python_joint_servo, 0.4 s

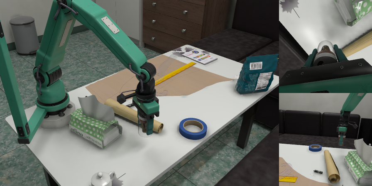R joints 24 23 108 50 -54, 396 -180 603, 0 0 -100, -50 87 0, 54. Camera 406 -965 1230, -3 85 -53, 100 4 0
arm.servo_j([0.426, 0.398, 1.883, 0.864, -0.947])
arm.gripper.move(0.054)

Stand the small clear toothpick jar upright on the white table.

arm.servo_j([0.473, 0.534, 1.908, 0.701, -0.995])
arm.gripper.move(0.048)
